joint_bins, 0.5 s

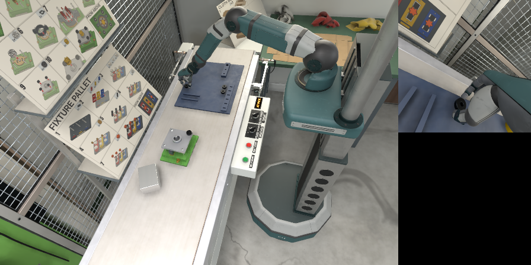R joints 18 74 73 -4 0, 709 -190 25, 0 0 -100, 95 -30 0, 16, tips 15 26 125, 15 70 125, 7 43 74. Torso joints 866. Base. Camera 159 843 1077, 28 -54 -79, -94 -31 -12

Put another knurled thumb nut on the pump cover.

128 128 128 128 128 24 128 132 127 128 125 128 128 128 128 128 128 128 128
